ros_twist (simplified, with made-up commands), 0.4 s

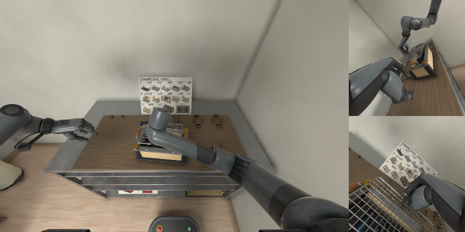R 570 72 204, 17 0 -99, 99 1 17, 0, tips 17 50 120, 24 58 124, 6 54 122, -14 58 120. L 455 402 231, 14 -29 -95, -39 86 -32, 20, tips 17 -21 123, 26 -71 125, 6 -44 74, -13 -41 67. Base. Head 0 45. Camera 132 0 695, 71 0 -71, 0 -100 0

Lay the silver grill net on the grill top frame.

right_twist: {linear: {x: -0.001, y: -0.002, z: -0.009}, angular: {x: 0.00, y: 0.10, z: 0.02}}
right_gripper: {position: 0.000}
right_thumb: {thumb_x: 0.000, thumb_y: 0.000, thumb_z: 0.000}
right_index: {index_x: 0.000, index_y: 0.000, index_z: 0.000}
right_middle: {middle_x: 0.000, middle_y: 0.000, middle_z: 0.000}
right_ring: {ring_x: 0.000, ring_y: 0.000, ring_z: 0.000}
left_twist: {linear: {x: 0.000, y: 0.000, z: 0.000}, angular: {x: 0.00, y: 0.00, z: 0.00}}
left_gripper: {position: 0.020}
left_thumb: {thumb_x: 0.000, thumb_y: 0.000, thumb_z: 0.000}
left_index: {index_x: 0.000, index_y: 0.000, index_z: 0.000}
left_middle: {middle_x: 0.000, middle_y: 0.000, middle_z: 0.000}
left_ring: {ring_x: 0.000, ring_y: 0.000, ring_z: 0.000}
cmd_vel: {linear: {x: 0.000, y: 0.000}, angular: {z: 0.000}}
head: {pan: 0.00, tilt: 0.00}
